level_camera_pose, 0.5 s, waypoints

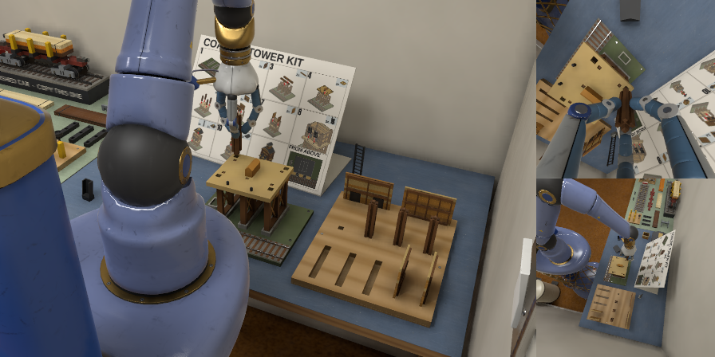R -58 558 1014, 0 100 -1, 16 1 99, 15, tips 0 -16 146, 13 8 146, -13 7 147. Base. Camera 733, 1 56 83, 100 -1 0
R486639504500600499516501599015t500500500i500500500m500500500 B500500500

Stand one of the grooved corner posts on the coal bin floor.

R485641504501600499515501599000t500507497i490497495m511494494
